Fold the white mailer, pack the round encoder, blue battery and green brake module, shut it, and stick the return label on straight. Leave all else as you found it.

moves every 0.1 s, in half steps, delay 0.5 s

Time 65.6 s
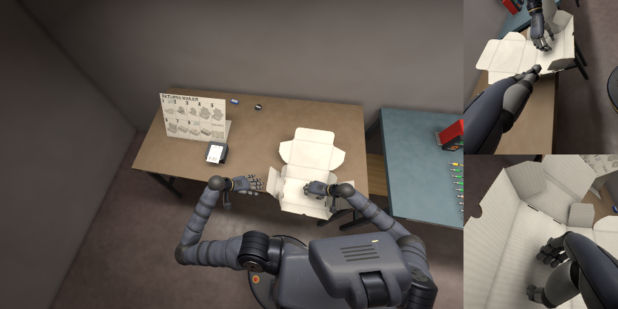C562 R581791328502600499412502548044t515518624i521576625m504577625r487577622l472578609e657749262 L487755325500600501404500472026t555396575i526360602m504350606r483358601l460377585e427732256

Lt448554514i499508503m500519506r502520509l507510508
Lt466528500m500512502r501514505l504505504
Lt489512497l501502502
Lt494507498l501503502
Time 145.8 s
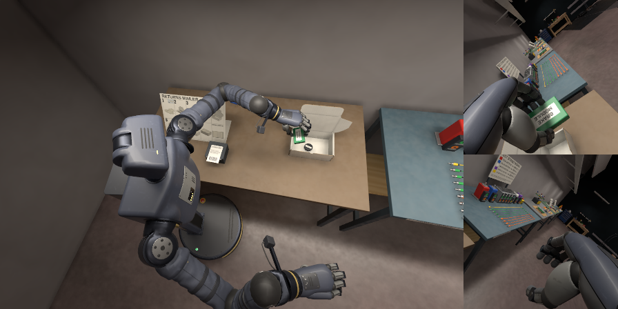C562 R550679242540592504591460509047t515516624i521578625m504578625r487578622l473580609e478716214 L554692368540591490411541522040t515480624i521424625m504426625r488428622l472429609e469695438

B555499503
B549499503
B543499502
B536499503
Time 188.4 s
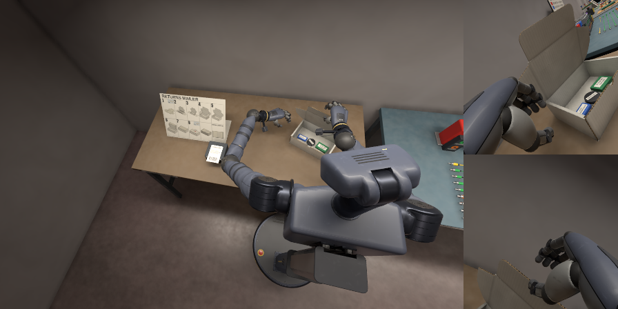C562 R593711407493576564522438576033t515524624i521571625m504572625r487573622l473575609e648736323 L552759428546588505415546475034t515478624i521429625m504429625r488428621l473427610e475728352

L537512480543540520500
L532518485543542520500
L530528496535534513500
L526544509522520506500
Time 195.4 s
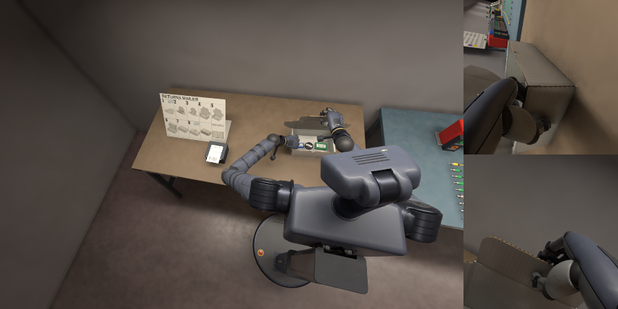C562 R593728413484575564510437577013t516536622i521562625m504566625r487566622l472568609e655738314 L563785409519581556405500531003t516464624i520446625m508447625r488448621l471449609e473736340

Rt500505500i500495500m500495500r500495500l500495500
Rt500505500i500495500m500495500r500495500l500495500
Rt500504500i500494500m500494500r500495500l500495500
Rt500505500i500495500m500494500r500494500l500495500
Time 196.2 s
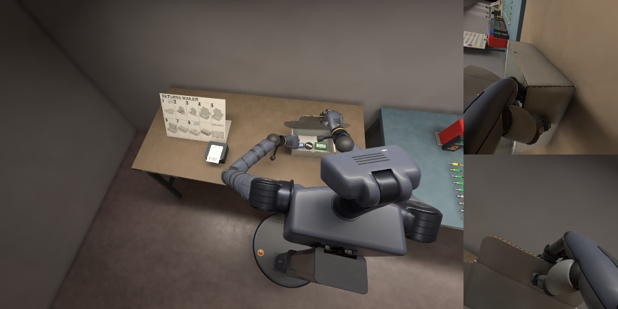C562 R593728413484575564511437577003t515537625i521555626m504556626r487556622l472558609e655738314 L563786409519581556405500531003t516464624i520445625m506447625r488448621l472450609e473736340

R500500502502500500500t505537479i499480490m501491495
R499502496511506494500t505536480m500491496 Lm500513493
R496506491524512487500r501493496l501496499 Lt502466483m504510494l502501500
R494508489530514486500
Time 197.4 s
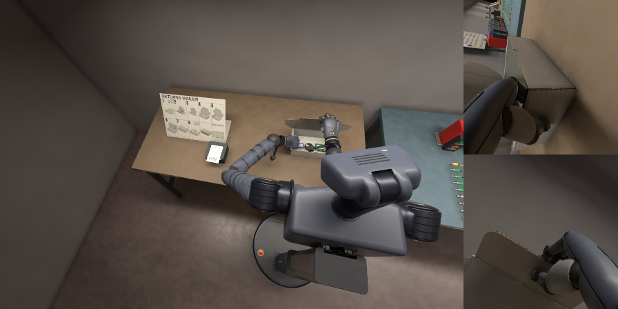C562 R593730410503556583508418556000t516540624i522553625m504552625r487551622l471555610e648746305 L563786409519580556405500531003t515464624i520446625m508447625r488448621l473449609e473736340

R500550500
R501538506 Lm503510495
Rt503534481r501491496l501500500 Li499517492
Rl499501500
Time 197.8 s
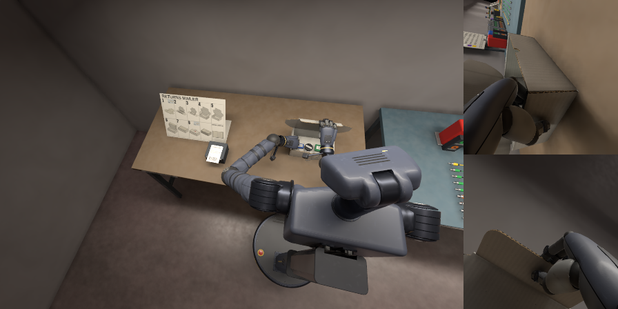C562 R592733407511535593504406535000t516541624i522553625m504553625r487552622l471554610e645749299 L563786409518581556405500531003t513465624i518447625m503448624r487448621l472449609e473736340

Lt504464482i497514493m501512493l501502499
Rt503529486i498485493m500493497r502493497 Li494509496m500512493l500502499
R496514501494512501500t501512496i499494498m500497499r501497499 Li495511495m499513492
R490514492492522502500t500499500i500501500m500501500r500501500l501500500 Li498516492m498514491l501502499
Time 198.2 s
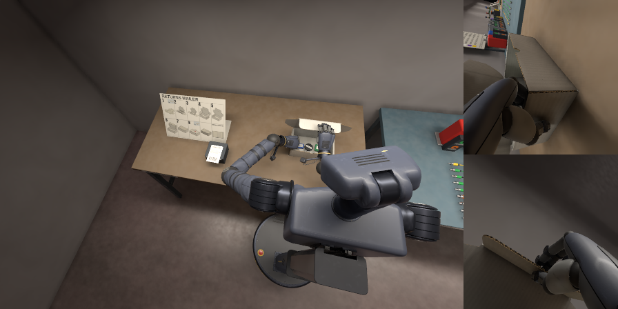C562 R592738405512530595503404529000t516541624i522553625m504553625r487552622l475550608e645750297 L563786409518581556405500531003t514466624i521447625m504448625r487448621l472449609e473736341

R492516491492516502500t501498500i501502500m500502500r500502500l501502500 Lt505464482m500512492
R495520495490506502500t501501500i501500500m500499500r500499499l501500500 Li500518491m502510494l503503499
R498518498485502505500t501500500i501500500m500500499r500500499l500501500 Lt507465483i503523488m503509495l502501500
R500516502477500507500t500497500i500502500m501502500r500502499l500503500
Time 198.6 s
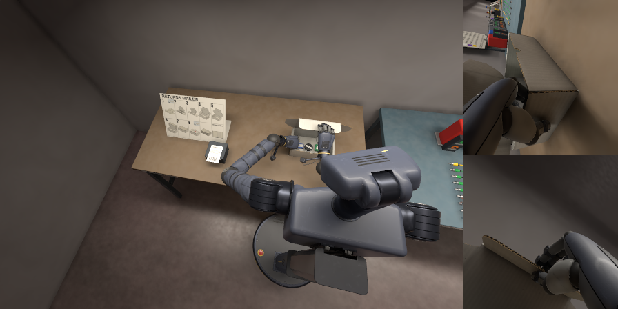C562 R592738405513530595504404529000t515540624i521553625m504553625r487552622l474551608e644750297 L563786409518581556405500531004t514466624i521447625m506448625r487448621l472449609e473736340

R503518504473496509500t500488500i500512500m501510500r499516500l499513501 Li500520490m503510495l500501500
R503520505474494511500t500495500i499505500m500505500r501508499l499507501 Li499519491
R503520505472490514500t500490500i499511499m500511499r502512499l499513500e514498499
R505516505471486516500t500497500i498505499m500505499r502502499l499506500 Lt506465483i498518492m502511494l499501500
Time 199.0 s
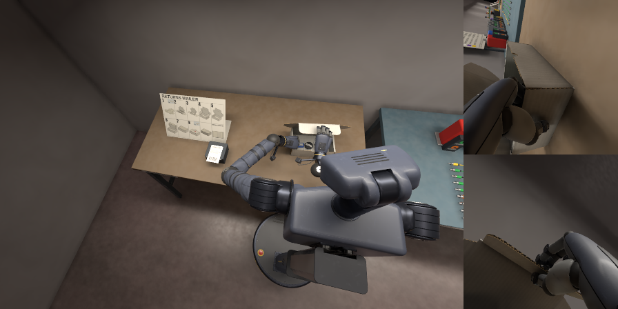C562 R590741403521535591508406534002t516539624i522555625m504555626r486555623l475552608e638752295 L563786409518581556405500531003t513465624i518445625m501447624r487448621l472450609e473736340

R507516505471486518500t500491500i498513498m500511499r500507500l500509500
R507518507471486518500i499510499r500505500l500508500
R507516507473486518500i500507500m500506500l500507500 Lm501512493
R505510503475488517500t500495500i501501501r500504500l500507500
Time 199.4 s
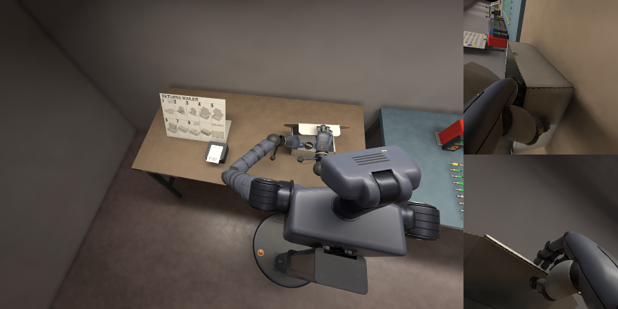C562 R590743402515552584513415551019t516531624i522564626m504565626r487565622l473561609e637753293 L563786409518581556405500531004t514465624i522446625m503447625r488448621l473450609e473736340

R500492488484494511500t500495500m500500501r500504500l500505500
R496468470495498505500m500499501 Lm499514492
R502448461e514496497
R511436461m500498500r500499500e519492502
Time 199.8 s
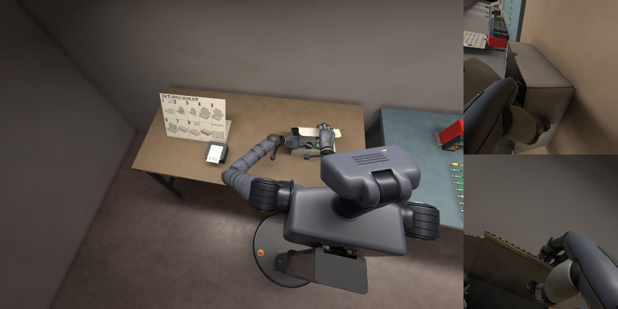C562 R590746402499569572516429568039t515523624i520577624m504577624r488575621l473573609e642752294 L563786409519581556405500531004t515465624i522445625m504447625r488448621l472450609e473736340

R509454476r500498500 Lm497516490
R504484491
hold
Li497517492m500513492l501501499
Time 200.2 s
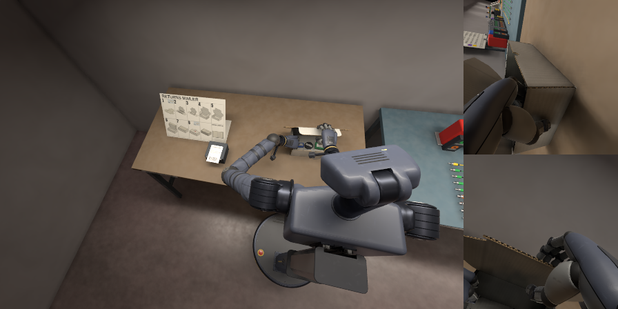C562 R590743398491575565518437576045t515518624i521577625m504578626r488579621l473578609e645751295 L563786409519580556405500531004t515465624i522445625m508447625r488448621l472450609e473736340

hold
Lt507465483i499520491m501511494l502501499
Li503523489m503508496l502502499
R501502504
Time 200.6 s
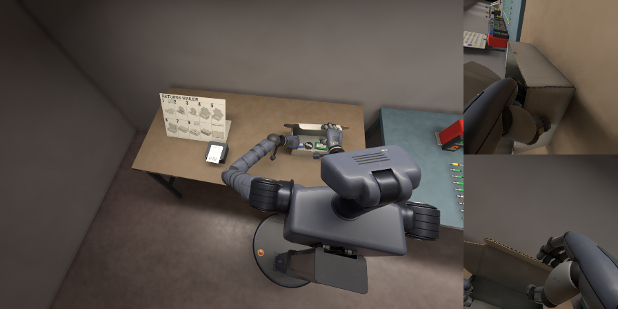C562 R592735393491575565518437575045t515517624i521577625m504577626r488578621l473578609e647750295 L563786409518581556405500531003t515465624i522446625m505448624r488449621l472450609e473736340

Li498518492
Lm502510495
Li499519491m502510494l500501500
hold
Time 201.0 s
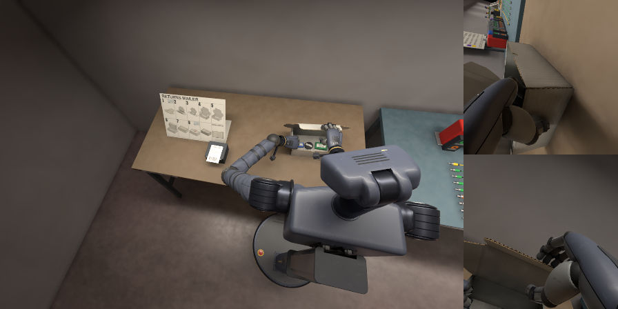C562 R592735393491575565518437575045t515517624i521577625m504577626r488578621l473578609e647750295 L563786409518581556405500531003t514465624i520445625m501448624r487448621l472450609e473736340

R501500504505500497500t500505500i500496501m500495500r500495500l500496500 Li500520490
R496496513516502489500
R494496520525504483500t500505500i500496500m500495500r500495500l500496500
R494498522529502482500t499500500i500499500m500499500r500496500l500496500
R496502523525502485500t500505499i500496499m500498499r500494500l500494500
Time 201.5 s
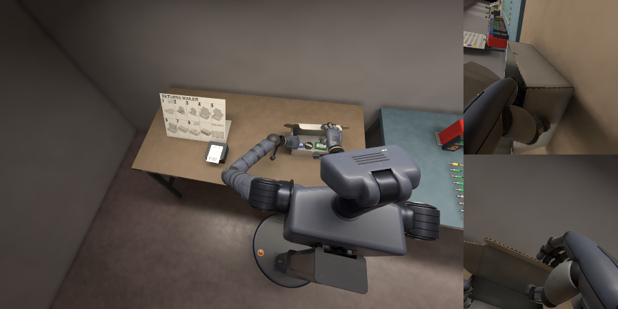C562 R592735394491575565518437575044t515517624i521577625m504577625r488577621l473578609e647750296 L563786409518581556405500531003t514464624i519445625m503447625r488448621l472450609e473736340

R499508525516502489500t501512498i500493499m500496499
R500510520509500494500t502519495i500489497m500495498r500496500
Rt501517495i500491498m500494499l500498500
R503502504502500500500t501512496i500492498m500495499r500496500l500496500
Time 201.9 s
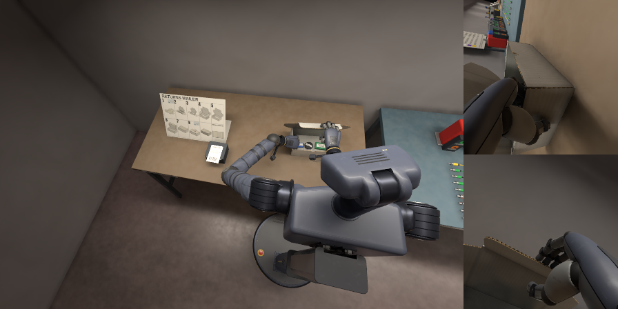C562 R591734397499566575513426566035t515522624i521573625m504572626r488572621l473574609e646750295 L563786409518581556405500531003t514465624i520446625m503447624r488448621l472450609e473736340

Rt500505499i500495500m500496500
Rt500500501i500498500r500496500l500496500
Rt500502500i500497500m500498500
R501504506506504499500
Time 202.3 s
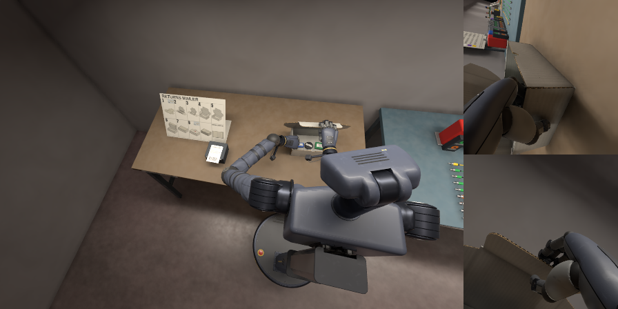C562 R591735402504557582507418557015t517536621i521564624m504567624r488566621l473569609e644751295 L563786409518581556405500531003t514465624i520446625m503447624r488448621l472450609e473736340

R501508516517508493500t500505499i500495499m500497500r500497500l500497500e486504503
R501510526523510491500i500494499m500496500r500497500l500497500e484504509
R502512530523506493500t500504499r500497500l500497500
R504516530522502496500t500505498i499493498m500497499r500497499l500497500
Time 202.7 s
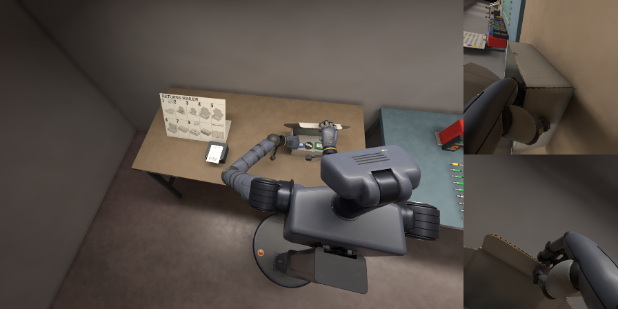C562 R591735402504556582507417556003t517543620i521560623m504563624r488562622l473564609e644751295 L563786409518581556405500531003t514465624i520446625m503447624r488448621l472450609e473736340

R504520530522502496500i499492498m500496499r500497499
R504524532522502496500t500506498l500498500
R504526530522500498500
R506528529524500497500t501507498i500491497l500499500
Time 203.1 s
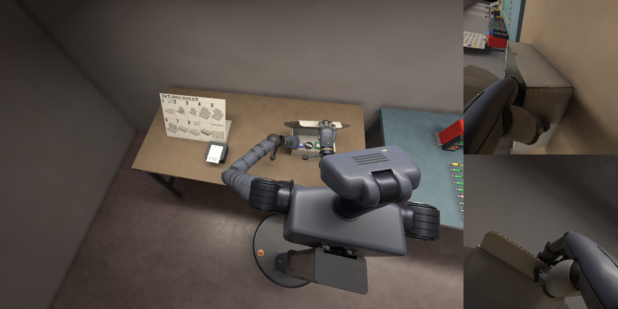C562 R592735405511545589506411544000t517545620i521559624m504560624r488560622l473561609e642752295 L563786409518581556405500531003t514465624i520446625m503447624r488448621l472450609e473736340

R506532529524500497500
R506532529526500497500
R506530527527500494500 Lm502511494l499501499
R503524524522500496500t501509496
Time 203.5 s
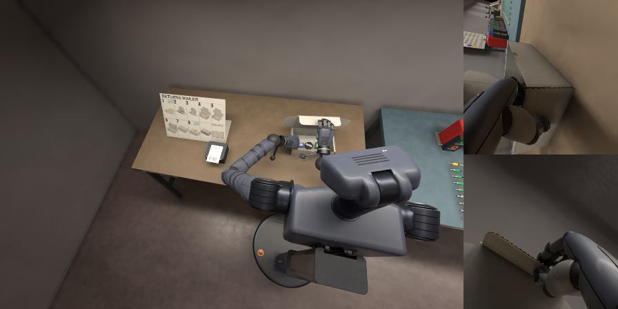C562 R592738411513528595504404528000t516544620i521558624m504559624r487559622l473558609e641751299 L563786409518581556405500531003t514465624i520446625m503447624r488448621l472450609e473736341

R503516514510500498500
R501508506502500500500
Rr500499500
hold
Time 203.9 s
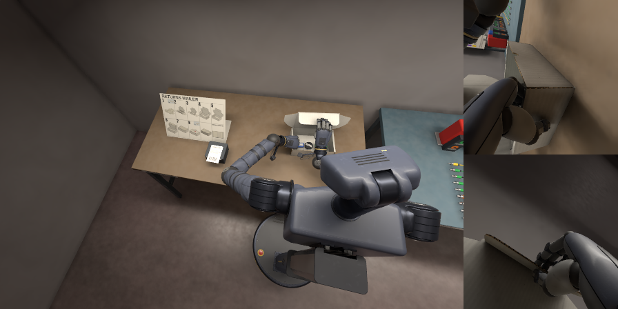C562 R593742417513508599501400507000t516543621i521558624m504559625r487559622l472558609e639748307 L563786409518581556405500531003t514465624i520446625m503447624r488448621l472450609e473736341

R501506504
R502510512r500498499
R502512518496500501500 Ll501501500
R500498498482500504500
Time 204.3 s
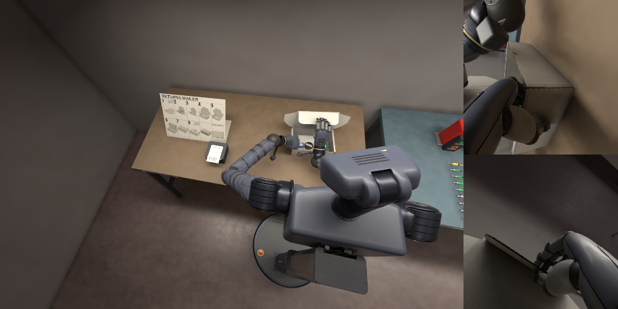C562 R593744419513499599500400499001t517543621i521558624m504559625r487559622l472558609e636747312 L563786409518581556405500531003t514465624i520446625m503447624r488448621l471450609e473736341

R496480472468500504500
R494470458464500505500
R494466458464500505500t501511495i499491497m500495499r501499500l500499500
R494466460464500505500
R494468462468500504500t501509497i500493498m500497499
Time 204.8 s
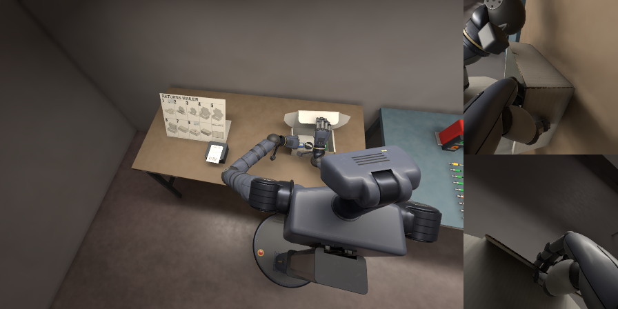C562 R594744420513499599500400499001t517543621i521558624m504560625r487559622l472558609e635746313 L563786409518581556405500531003t514465624i520446625m503447624r488448621l471450609e473736341

R497480476482498502500t500503499i500498499m500499499r499500500 L500502498
R498492492494498501500t500499500i500501500m500502499r499501500l500502500 L500494498
Rt500497500i500503500m500503500r499502500l500503500 L502494502500504500500
Rt500496500i500504500m500504500r500504500l500504500 L501494506500508500500
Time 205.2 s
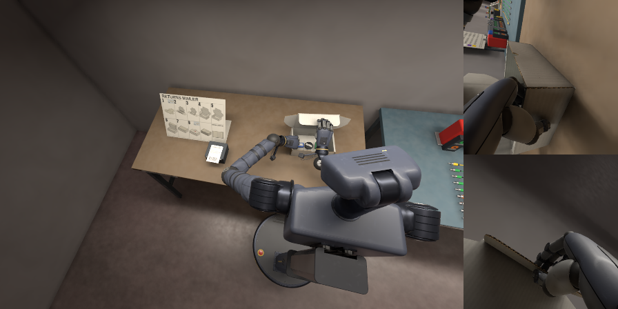C562 R593739412513524596504403524000t516543621i521558624m504559625r487558621l472557609e640751301 L563786409518581556405500531003t514465624i520446625m503447624r488448621l471450609e473736340

Rt500495500i500504500m500505500r500505500l500505500 L500496508500508500500
Rt500487502i500509501m500508501r500510500l499512500 L500498510500508498500
Rt499487503m500507501l500511500 L502498508500506498500
R501498496t499489502l500508500 Lt505474489i500516493m501509495r500501499l501501500
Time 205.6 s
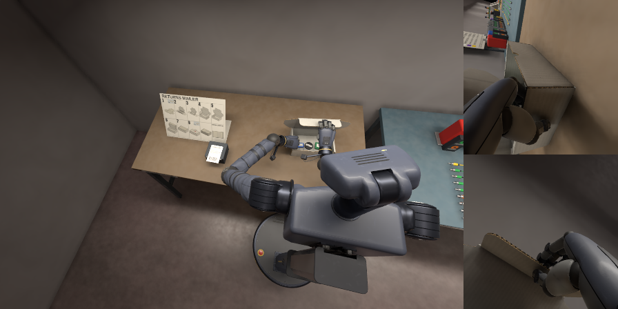C562 R592735407512539591505408539001t516543621i521558624m504559624r487559622l472557609e639753294 L563786409518581556405500531003t515464624i520445625m503447625r488448621l472450609e473736341

R498492478494500501500t499493501i500502500m500502500r501502500 Lt502491497i500506498m500503498r500501500
R496484460488500500500i500501500m500501500 Lt500501500i500499500m500499500r500499500l500499500
R494480452484498503500i500501500 Lt500502500i499498500m500498500r500498500l499498500
R495480456481494506500 Lt500503500i500497500m500497500r500496500l500498500
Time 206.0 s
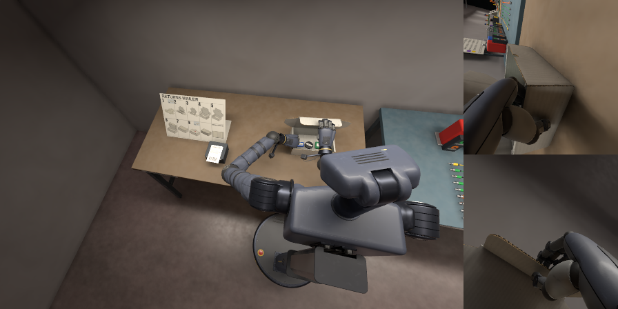C562 R592735407512539591505408539013t516536622i521564625m504565625r487565622l472565610e639753294 L563785411522581554407500537003t515464624i520445625m503447625r488448621l472450609e474735343

R498482462477490509500 Lt500503500i500496500m500496500r500495500l499495500
R498484468476488511500 Lt499511500i500489499m500487500r500485500l499480500
R498492480483492507500 Lt500509500i501489499m501487500l500480500
Li501492500m501490500r500490500l501486500
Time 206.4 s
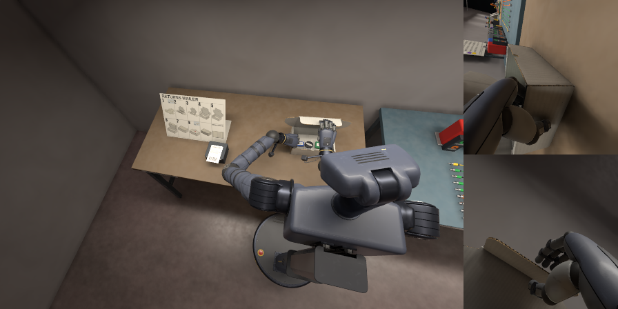C562 R591734403511543589506410543030t515524624i521569625m504570625r488570622l472572610e639753291 L563785411522581554407500538006t515465624i520444626m503446625r487448621l472450609e474735343

Lr500495501l501495500
hold
hold
Lr500499500
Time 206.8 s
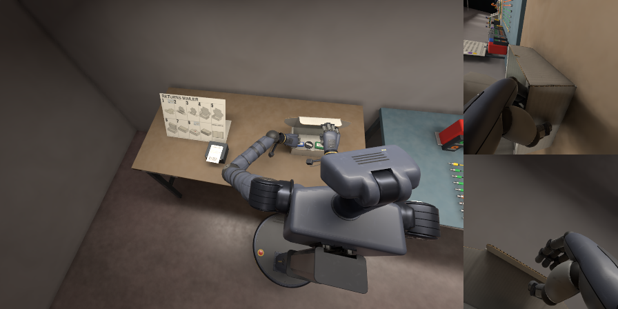C562 R590730393502558581508419558031t515524624i521570625m504570625r488571622l472572610e641753288 L563785411522581554407500538017t515471624i520438626m503440625r487441621l471442609e474735343

hold
hold
L500502500
R500498498
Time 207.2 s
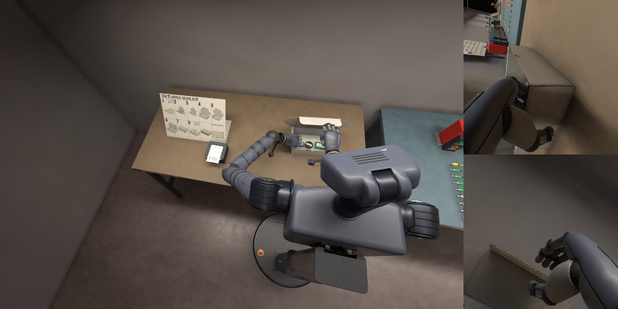C562 R590730393501560580508420560031t515524624i521570625m504570625r488571622l472572610e642753288 L563785411522581554407500538032t515477624i521430626m504430625r487430622l472428609e474735343

hold
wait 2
L498476490
L496448478
L489430467
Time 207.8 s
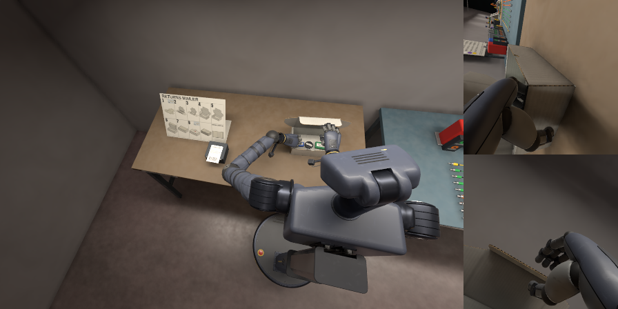C562 R590730392501560580508420560031t515524624i521570625m504570625r488571622l472572610e642753288 L563785411522581554407500538033t515477624i521430626m504430625r487429622l472428609e474735343

L485424464498498498500t500497501i500503500m500502501r500503500l500502500
L480434480486486491500t500496499i500503499m500501500
L475448499472472481500t501484496i500509498m500504499
L471460510465466476500t500496499i500502499m500502499
L468466513462464475500t500490498i500505499m500504499
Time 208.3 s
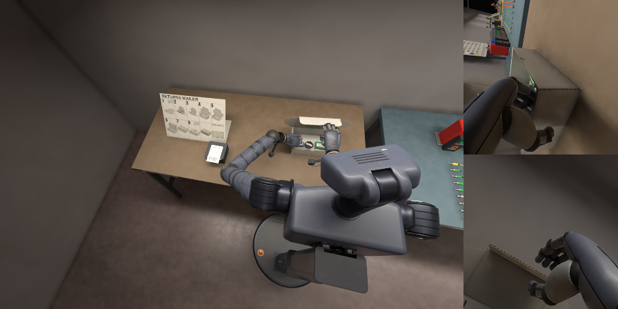C562 R590730393501560580508420560031t515524624i521570625m504570625r488571622l472572610e642753288 L563780409522581554407500538033t515477624i521430626m504430625r487429622l472428609e471733343

L464472511460464475500t499507502i500496501m500499500
L460474512460462475500m500499501
L460476514462462475500
L462478514462462475500t500503501
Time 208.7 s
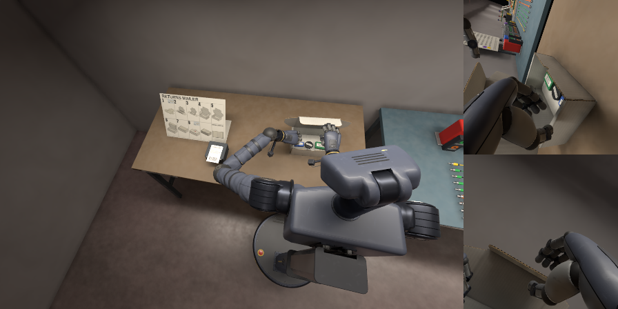C562 R590730392501560580508420560031t515524624i521570625m504570625r488571622l472572610e642753288 L558765404523585548404511527023t516471623i521434625m504432625r487432622l472429609e464729341

L468478513462462475500
R509498502498500502500t500503500i500497500m500497500r500497500l500497500 L472478512462464475500
R548486517486496521500t501505500m500499500e546482517 L478474515462464475500
R589472529473490538500t500502500m500498500e590460533 L485470517462462475500
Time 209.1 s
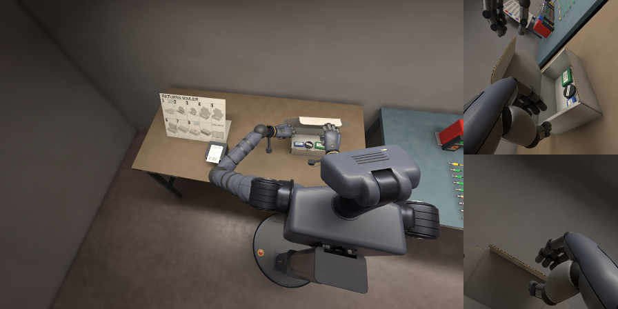C562 R590730392501560580508420560031t515524624i521570625m504570625r488571622l472572610e642753288 L551759406529591528406532493022t515471623i521434625m504433625r487432622l472430609e459728337

R609472533469486547500t500505499i500497499m500498499e612444529 L488468523460462475500
R611484535467486547500t500499500i501500500m500499500 L491466528460462475500
R611494533465486548500i500501500 L491464535462462475500
R606500530467488547500 L491468535462464475500
